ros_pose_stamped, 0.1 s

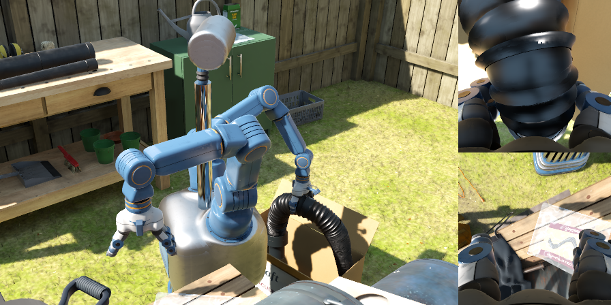R -300 -450 1024, 0 0 -100, 99 -17 0, 115, tips 0 -72 116, 15 70 117, -15 70 117. L 470 224 561, -2 -4 -100, -85 -52 4, 91, tips 0 58 116, 14 -57 117, -17 -54 117. Camera -413 -1443 1805, 28 84 -47, 95 -31 1
right_pose: {position: {x: -0.3000, y: -0.4495, z: 1.0239}, orientation: {x: -0.765, y: -0.644, z: 0.001, w: 0.001}}
right_gripper: {position: 0.1146}
right_thumb: {thumb_x: 0.0000, thumb_y: -0.0717, thumb_z: 0.1157}
right_index: {index_x: 0.0153, index_y: 0.0705, index_z: 0.1174}
right_middle: {middle_x: -0.0153, middle_y: 0.0705, middle_z: 0.1174}
left_pose: {position: {x: 0.4699, y: 0.2243, z: 0.5613}, orientation: {x: 0.873, y: -0.488, z: 0.002, w: 0.024}}
left_gripper: {position: 0.0907}
left_thumb: {thumb_x: 0.0000, thumb_y: 0.0577, thumb_z: 0.1157}
left_index: {index_x: 0.0138, index_y: -0.0569, index_z: 0.1174}
left_middle: {middle_x: -0.0165, middle_y: -0.0544, middle_z: 0.1174}

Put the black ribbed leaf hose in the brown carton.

right_pose: {position: {x: -0.3003, y: -0.4496, z: 1.0236}, orientation: {x: -0.765, y: -0.644, z: 0.001, w: 0.001}}
left_pose: {position: {x: 0.4703, y: 0.2265, z: 0.5420}, orientation: {x: 0.860, y: -0.502, z: 0.062, w: 0.071}}
left_gripper: {position: 0.0760}
left_thumb: {thumb_x: 0.0000, thumb_y: 0.0353, thumb_z: 0.1151}
left_index: {index_x: 0.0140, index_y: -0.0368, index_z: 0.1174}
left_middle: {middle_x: -0.0153, middle_y: -0.0394, middle_z: 0.1164}
